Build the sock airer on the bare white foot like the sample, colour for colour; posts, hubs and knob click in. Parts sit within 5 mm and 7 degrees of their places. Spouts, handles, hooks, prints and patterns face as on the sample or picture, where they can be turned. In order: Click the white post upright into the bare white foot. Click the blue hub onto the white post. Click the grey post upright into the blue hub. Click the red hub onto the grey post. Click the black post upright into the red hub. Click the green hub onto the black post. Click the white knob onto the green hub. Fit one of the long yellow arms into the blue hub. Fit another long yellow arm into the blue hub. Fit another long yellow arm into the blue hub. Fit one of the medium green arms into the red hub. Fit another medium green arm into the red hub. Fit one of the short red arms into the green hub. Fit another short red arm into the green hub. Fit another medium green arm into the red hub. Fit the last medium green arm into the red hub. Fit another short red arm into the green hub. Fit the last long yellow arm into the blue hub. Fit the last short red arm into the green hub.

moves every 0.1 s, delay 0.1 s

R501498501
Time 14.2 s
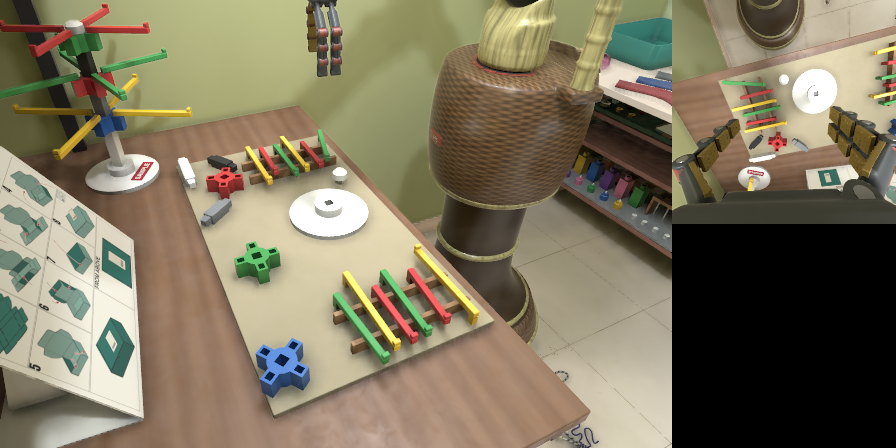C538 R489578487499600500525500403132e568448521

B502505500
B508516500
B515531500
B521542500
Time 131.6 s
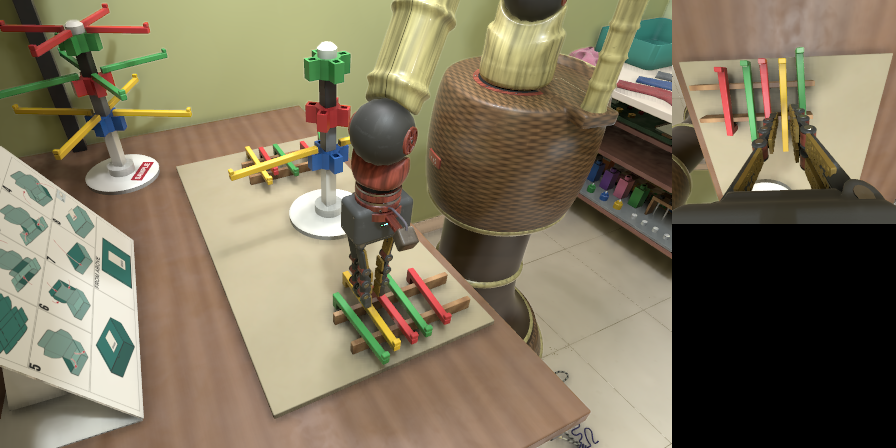C538 R512632382499600499410499456019e552484440

R501515500
R501515500
R501513501
R501509502500500500481
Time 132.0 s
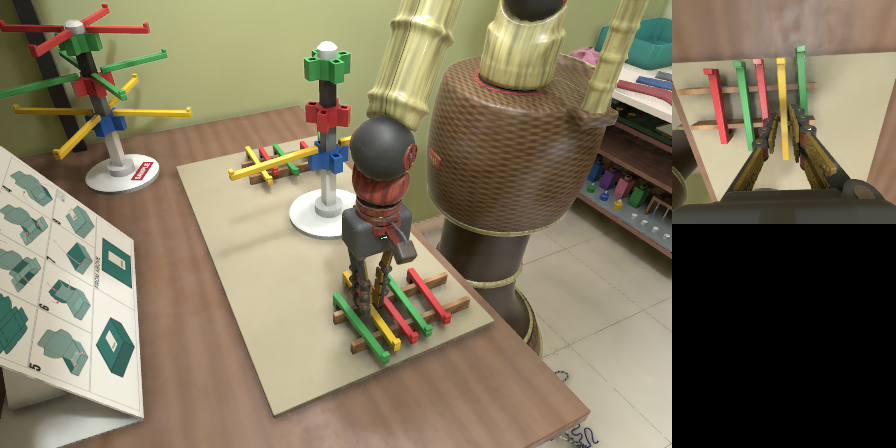C538 R512639381499600499410498457019e551487438

R500503501
R501501501
hold
hold
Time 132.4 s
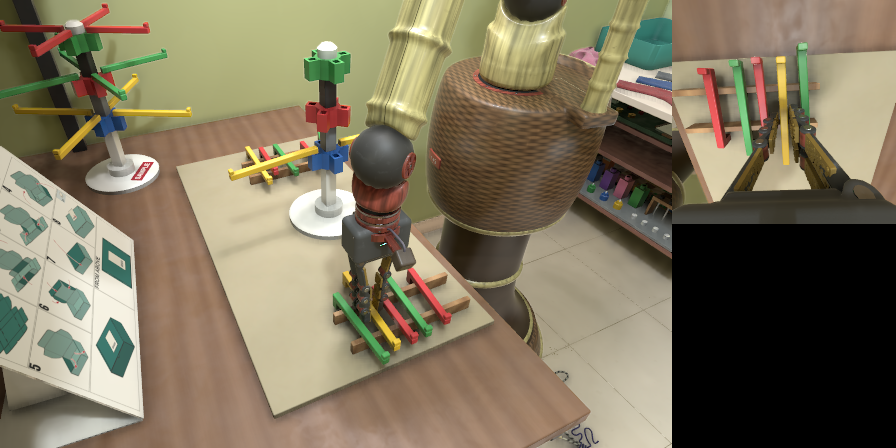C538 R512641381499600499410498457015e550489437

hold
R500489502
R500479502
R500469504
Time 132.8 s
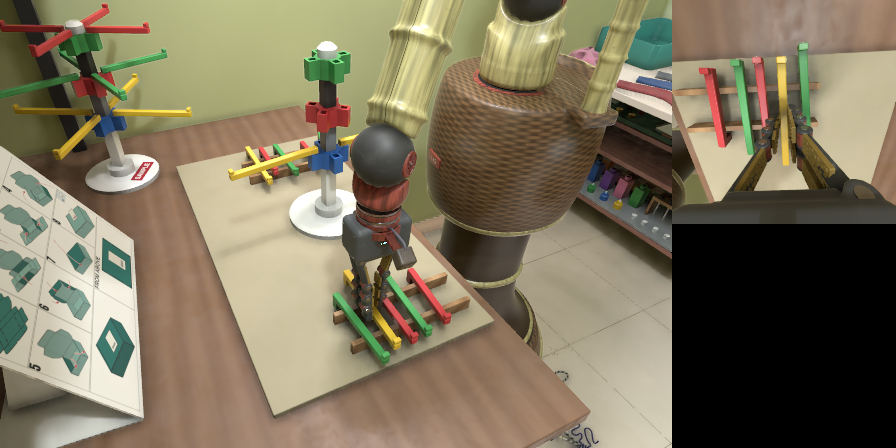C538 R512639382499600499410498457012e550489437

R500464509
R499460521500499500500
R498458534500498500500
R497458546501497499500
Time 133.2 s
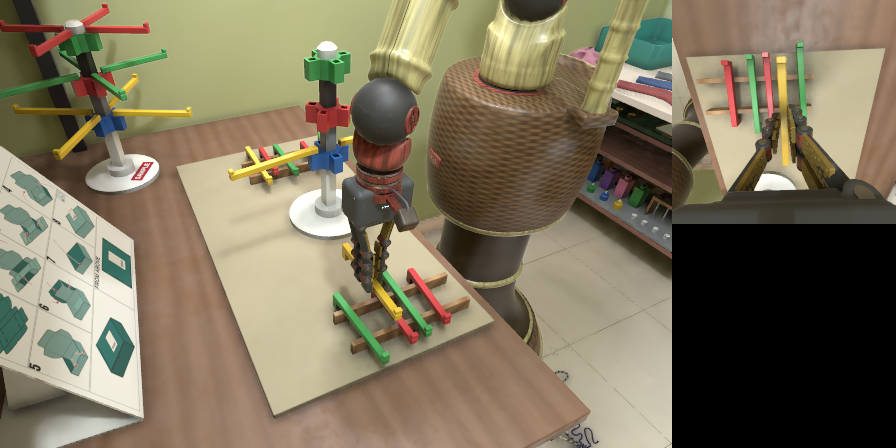C538 R512625387498600498410498456011e553479443

R497458551501497499500
R499458553501497499500
R502459553501497500500
R503462552502497500500
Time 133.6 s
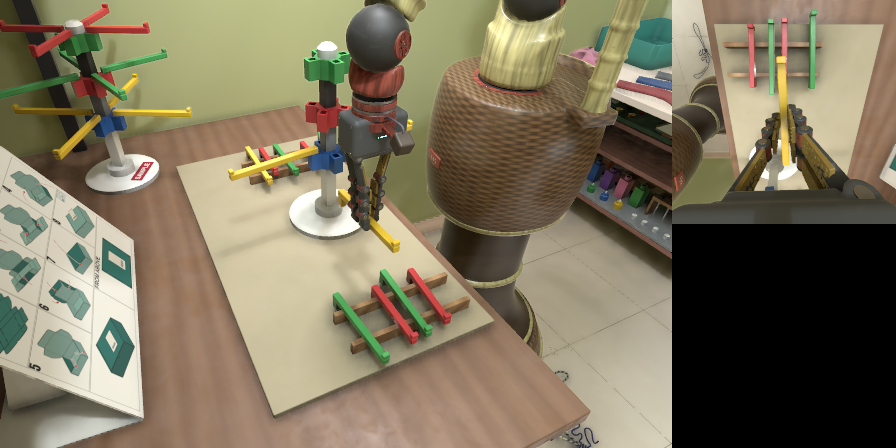C538 R511609407499600498412498453011e557464460

R502468550
R498478543
R495488535501499499500
R493496525
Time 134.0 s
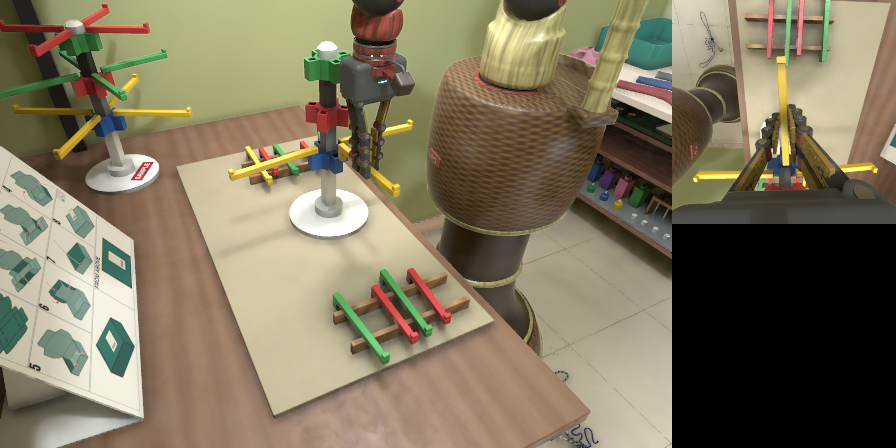C538 R511598425499600498413498451011e564454475

R494499517
R496500509
R499499505
hold
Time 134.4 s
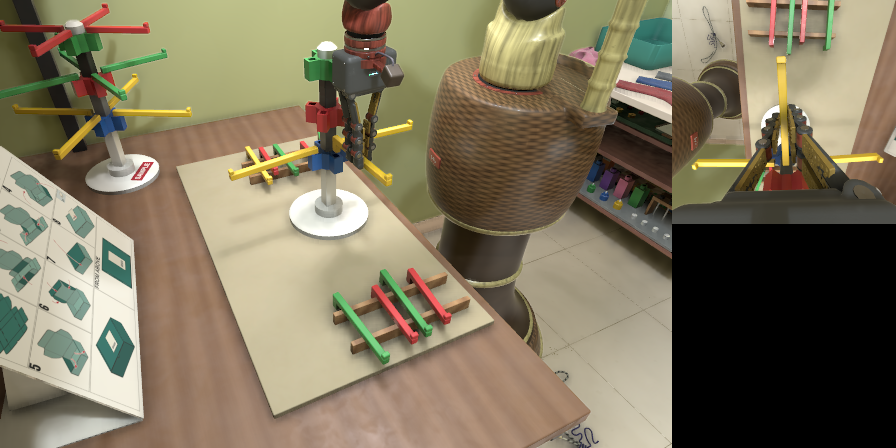C538 R509598431500600499413499450011e563453479

hold
hold
R500501501500500501500
R501503501
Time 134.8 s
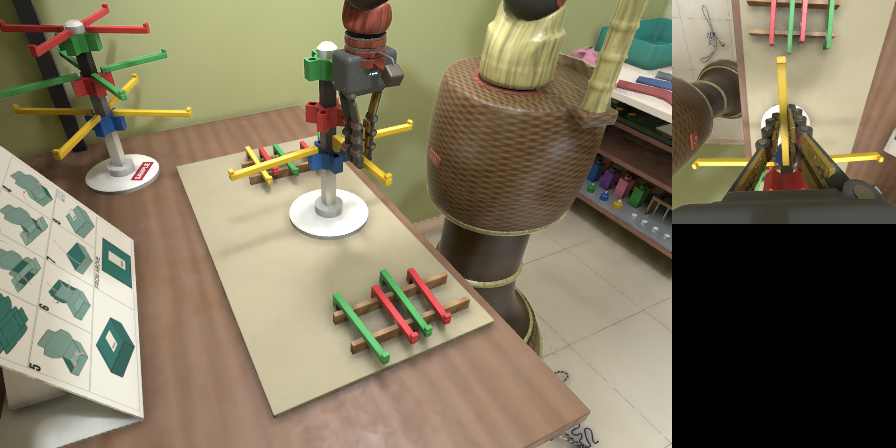C538 R509598431499600499413499450011e563453479

R501507501
R501509502
R501512502
R501512501
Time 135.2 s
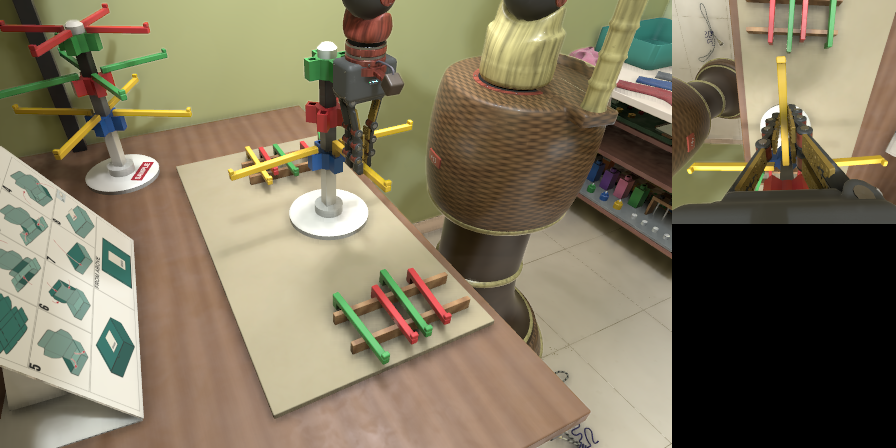C538 R509602431498600500413498450011e562454477

R501509502499500500500
R501504502
hold
hold
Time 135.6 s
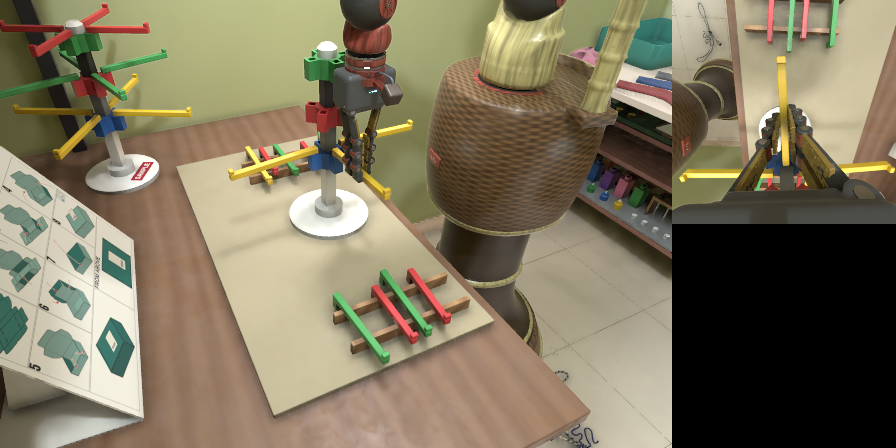C538 R509605431499600499413498450011e560455476

hold
R500499501500500500511
hold
Re493496494
hold
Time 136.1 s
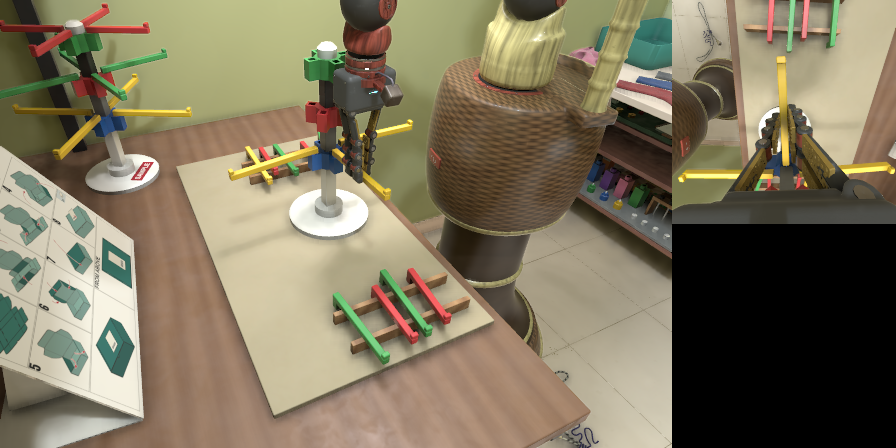C538 R509606431499600499414498450011e560456476

R501498501
hold
hold
hold
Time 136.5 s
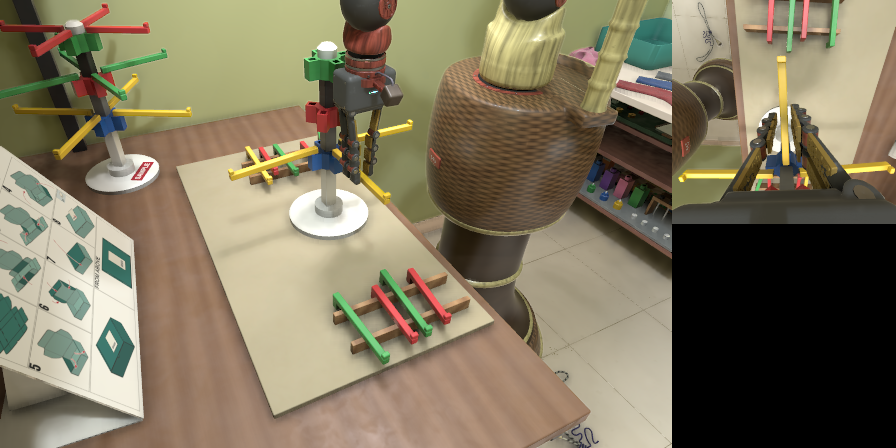C538 R509606431498600499414498450023e560455475

R501494501
R500486501
R499480497500500500495
R499478491
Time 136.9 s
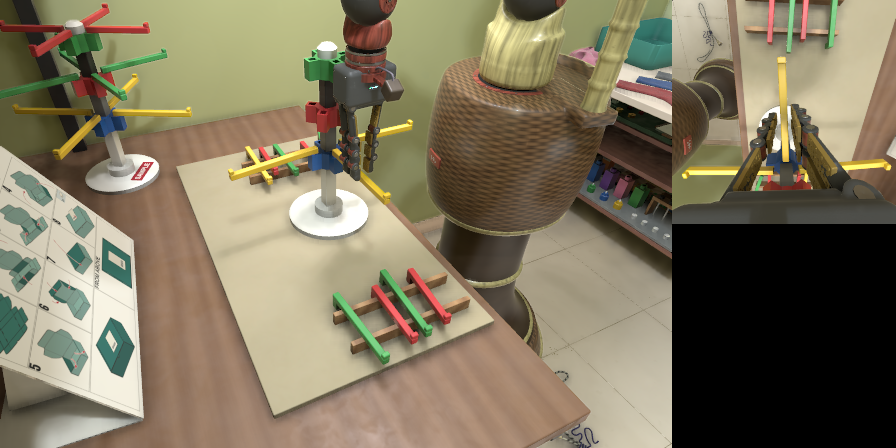C538 R508602431498600499414498450023e561454476

R497483479500501500500
R495490467
R496501458500502500500
R498510452500503500500
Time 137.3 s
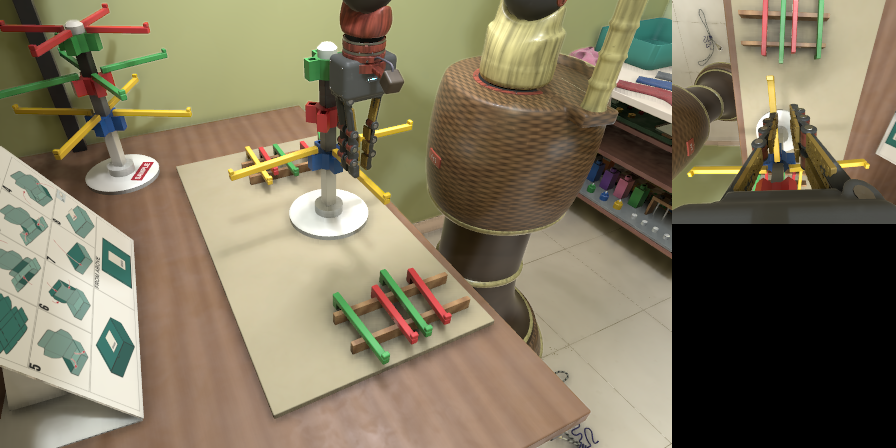C538 R507597421499600499413499451018e562454474

R504518453499503500500
R513524458499503500500
R522531465499503500500
R530538469499504500500
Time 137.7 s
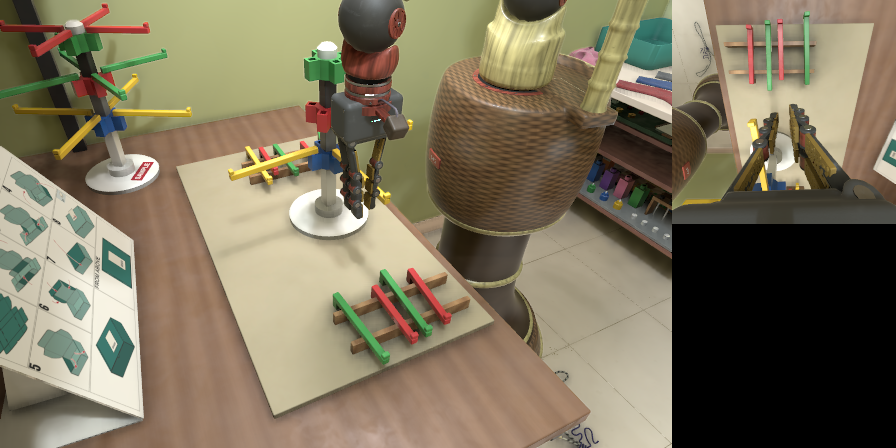C538 R509606402499600500411499454018e558461461

R533543474
R532543478498503500500
R527537484
R520529489499502500500
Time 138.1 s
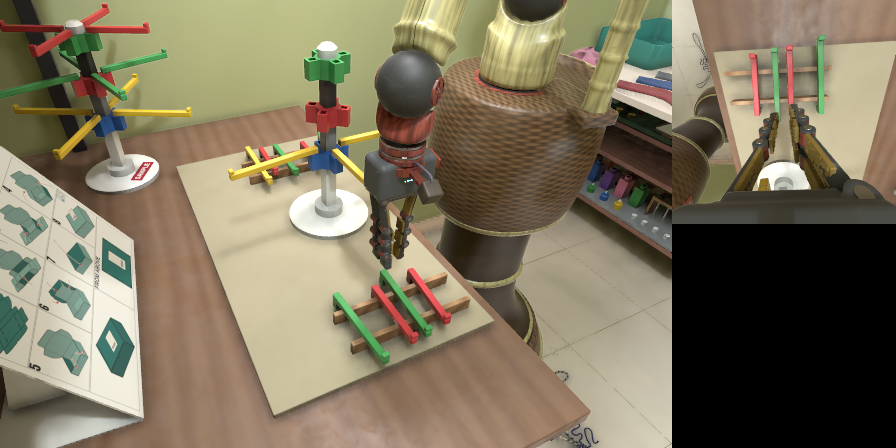C538 R522623391499600500409499458018e559471448

R513520495
R507514498
R503507500
R501503501
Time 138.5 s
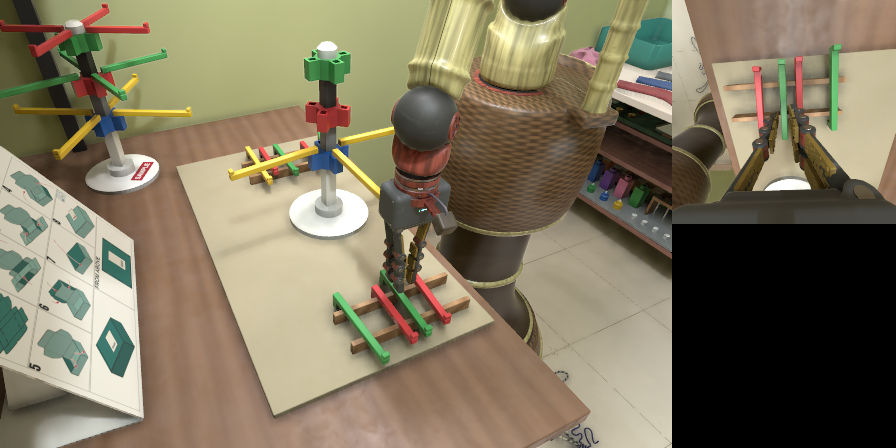C538 R526631388499600500409499459018e559477442

R501500501
hold
R501499501
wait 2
R501504501
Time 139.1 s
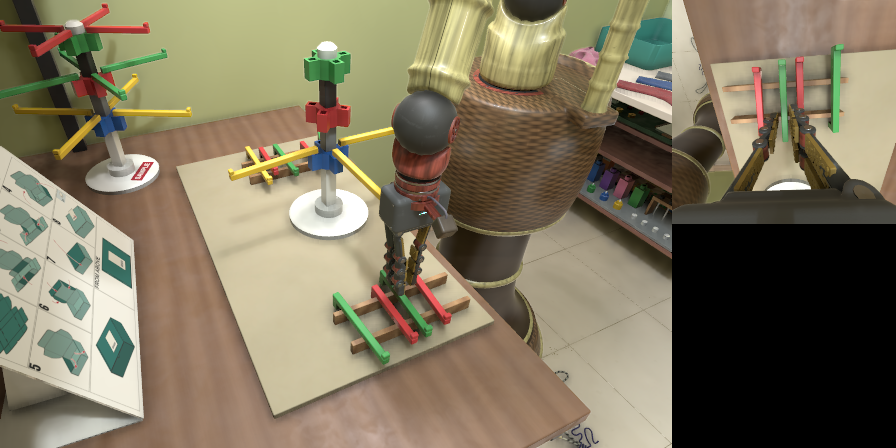C538 R526632388499600499409499459018e559478442

R501510501499500500500
R501515502
R500515501
R500513501
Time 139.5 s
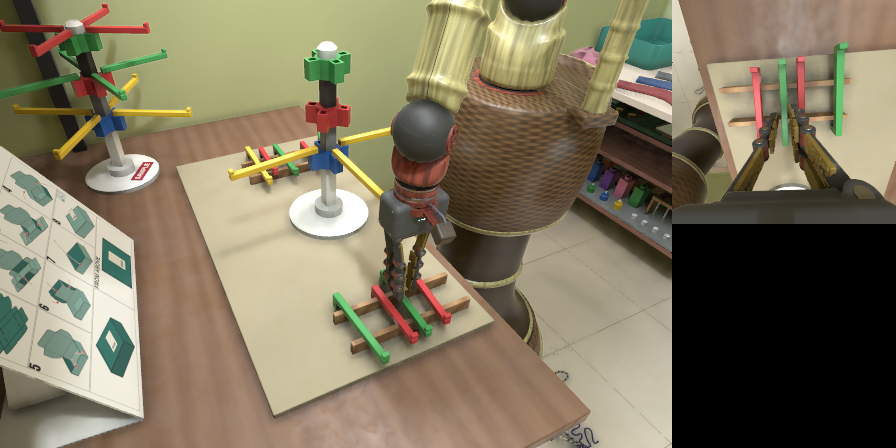C538 R526636388499600499409499459018e558480440

R501509501500500500483
R501504501
R501501502
hold
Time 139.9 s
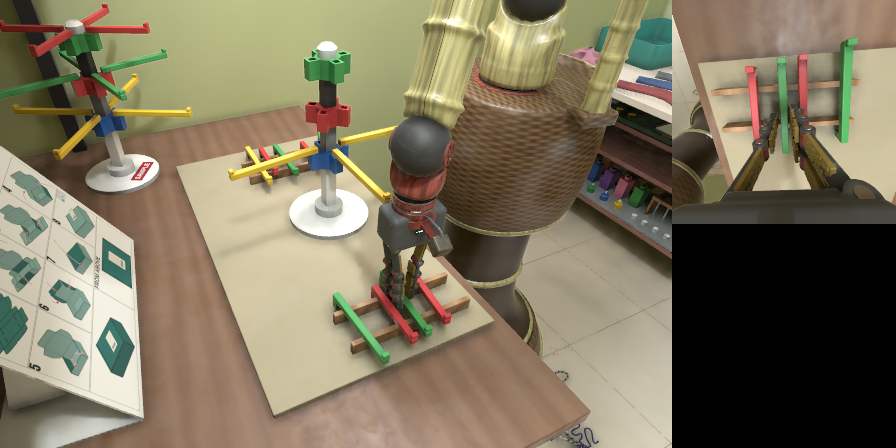C538 R526641388500600499409499459017e557484438

R500499501
hold
hold
hold
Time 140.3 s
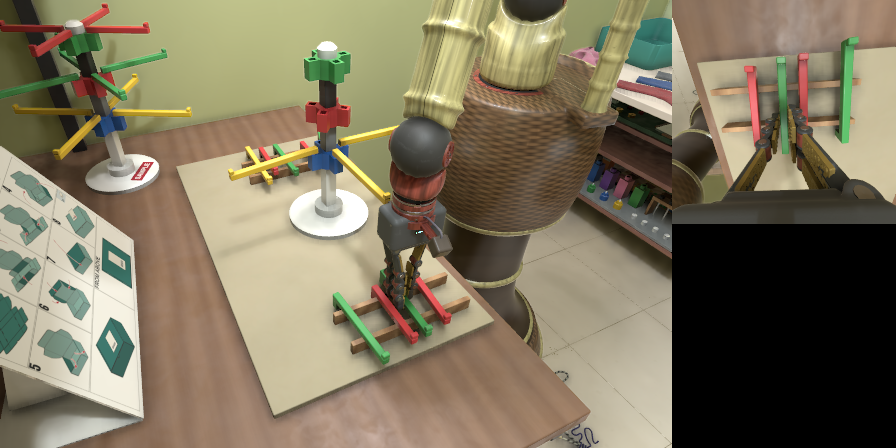C538 R526641388499600499409499459012e556484438

R501489501
R501478502
R498462504500499500500
R495451508500497500500
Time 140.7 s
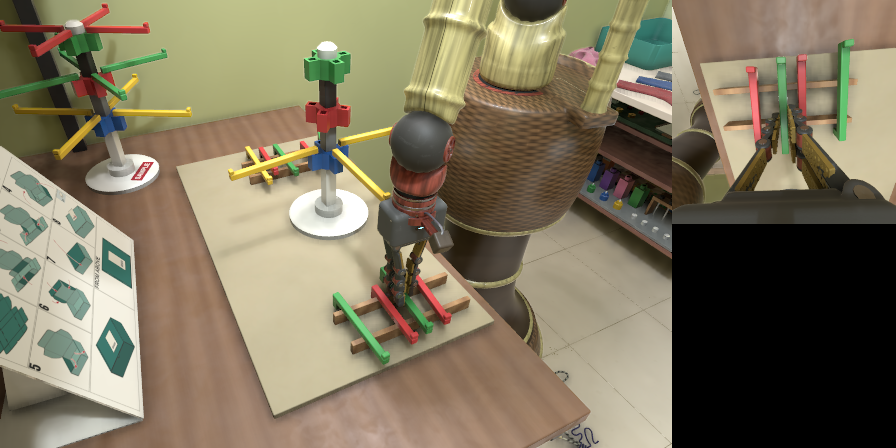C538 R526638388499600498409499459011e557481440

R488442513500492500500
R484439520501487500500
R484438526501481500500
R487441530501478500500
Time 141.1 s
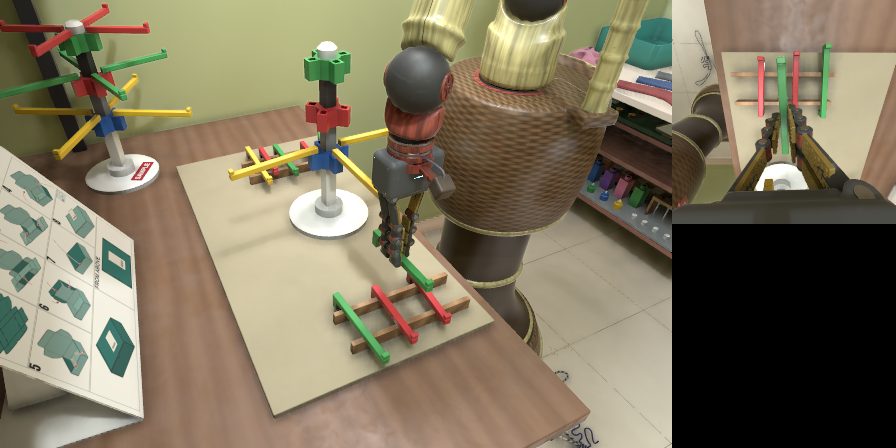C538 R522617393499600498413498450011e561468451

R495447537501477500500
R501454544501477500500
R507460552502477500500
R509463557502477500500
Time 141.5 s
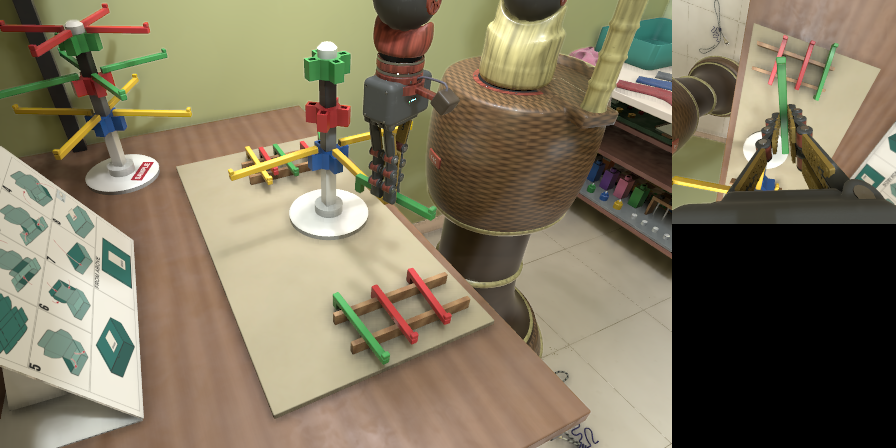C538 R519596407499600498432498426011e567454468

R510465560502477500500
R509466561501478500500
R506469559501481499500
R501474554502484499500
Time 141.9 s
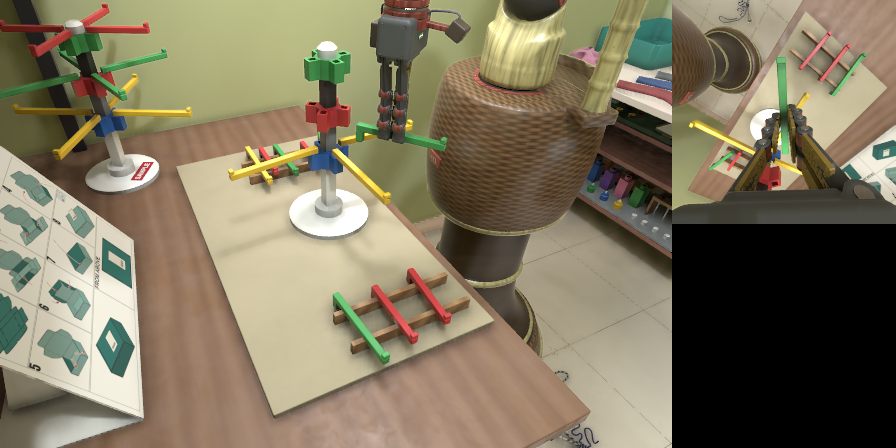C538 R522582430498600498458498409011e578444488

R493483544502489500500
R487491533502494500500
R485497521
R487500512501499500500
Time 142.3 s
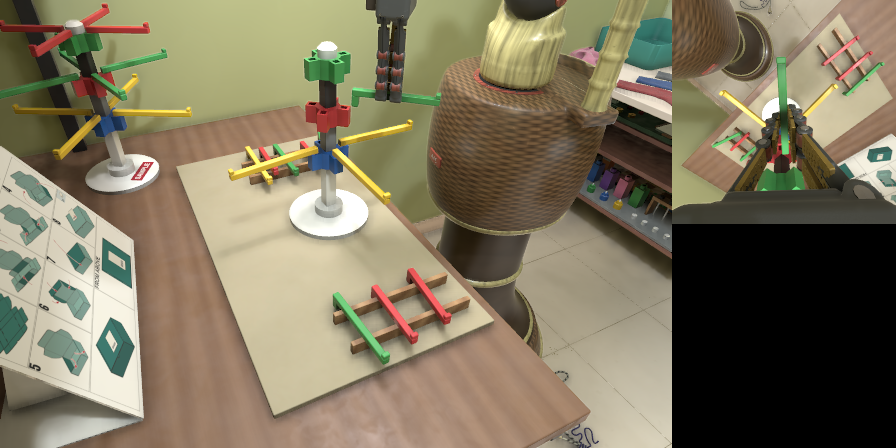C538 R521575448499600498473498404011e585441499

R492500506
R496499503
hold
hold
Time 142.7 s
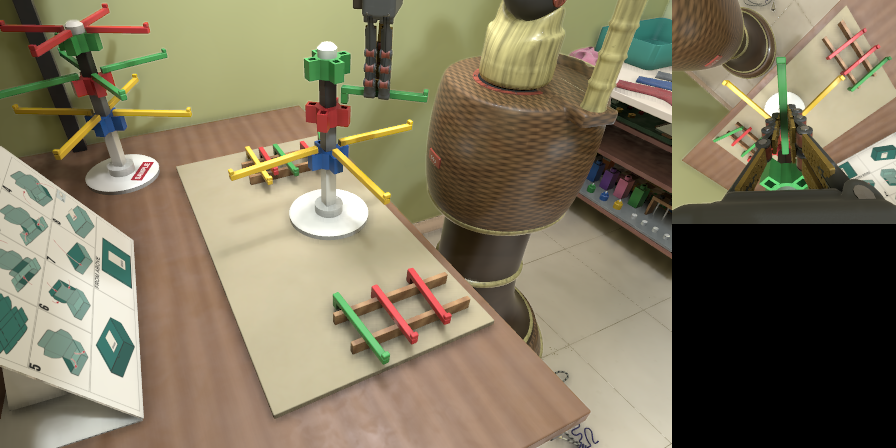C538 R516575451499600499474499403011e584441499

Re493497495
hold
hold
hold
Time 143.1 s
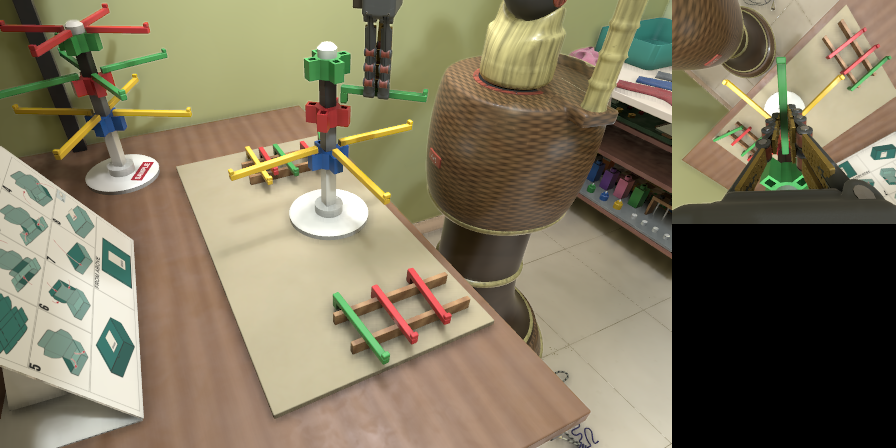C538 R516575451499600499474499403011e583441499

R501500502
R501503502500500499500
R501507501
R500510501
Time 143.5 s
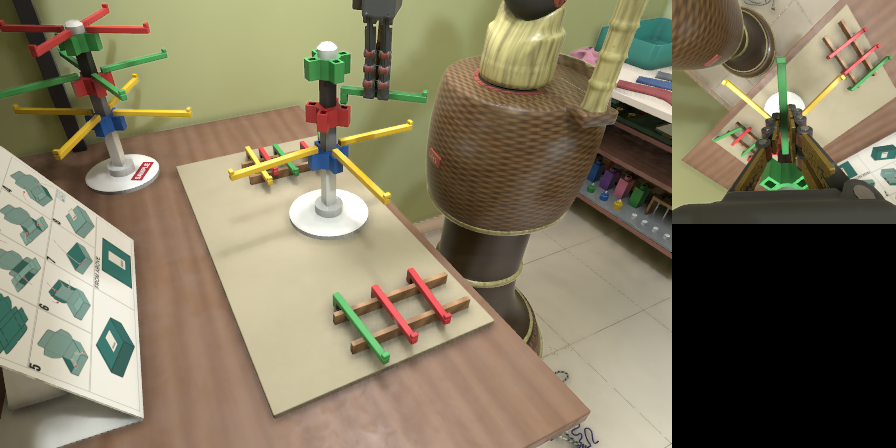C538 R516576451499600500474499403011e583441498

R501512501
R501512502
R501508502
R501504501
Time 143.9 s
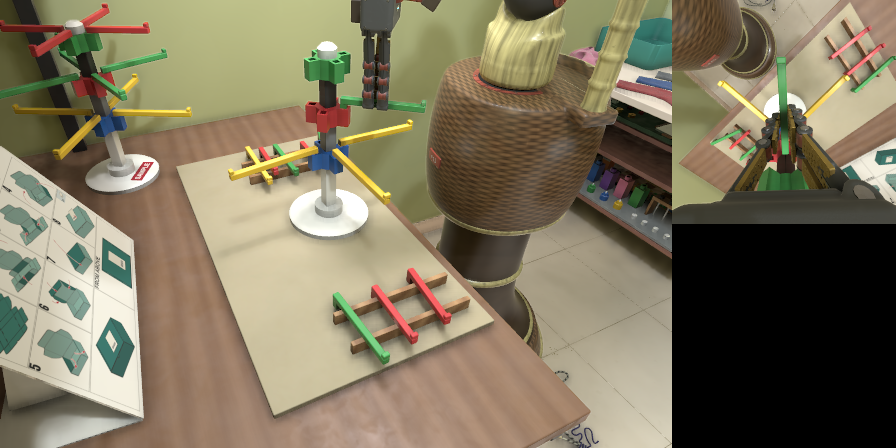C538 R516581451500600500474500403011e579442496

hold
hold
hold
hold
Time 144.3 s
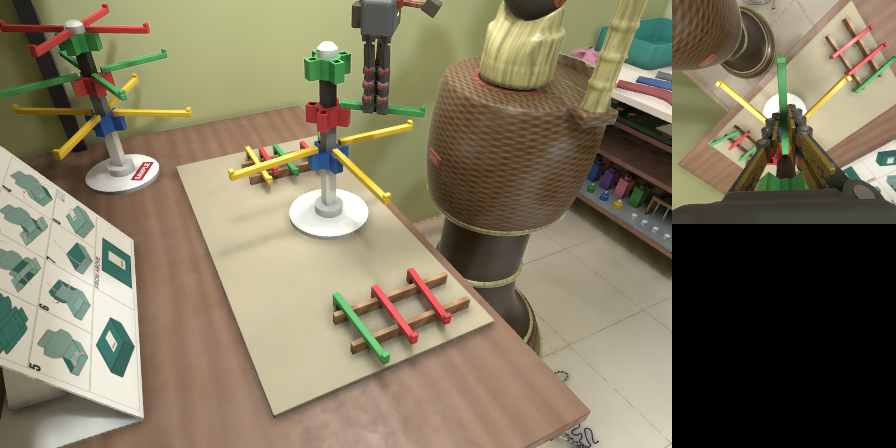C538 R516582451500600500474500403011e579442496

R501499502500500500511
hold
hold
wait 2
R500498501
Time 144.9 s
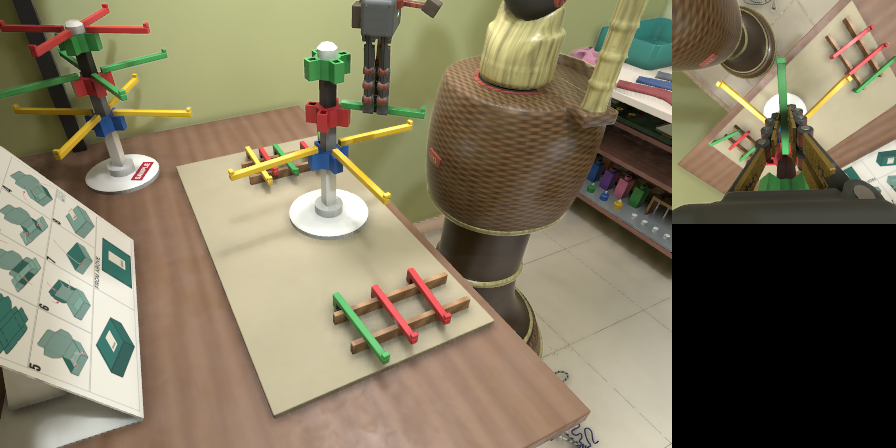C538 R516583451500600500474500403015e579442496

hold
hold
R501494501
R501486501
